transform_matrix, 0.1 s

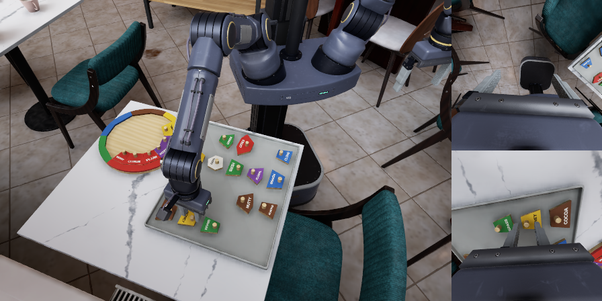R 550 -498 795, 0 0 -100, -61 -80 0, 32. L 418 171 1025, 0 0 -100, 0 -100 0, 110. Base. Camera 944 -489 1532, -62 14 -77, 22 98 0
right matrix: 0.795 -0.606 0.001 0.550 -0.606 -0.795 0.000 -0.498 0.000 -0.001 -1.000 0.795; gripper: 0.032
left matrix: 1.000 0.000 -0.002 0.418 0.000 -1.000 0.002 0.171 -0.002 -0.002 -1.000 1.025; gripper: 0.110
base: 0.000 0.000 0.000

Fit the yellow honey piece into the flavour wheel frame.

right matrix: 0.795 -0.606 0.001 0.551 -0.606 -0.795 0.000 -0.498 0.001 -0.001 -1.000 0.783
left matrix: 1.000 0.000 -0.001 0.418 0.000 -1.000 0.002 0.171 -0.001 -0.002 -1.000 1.025
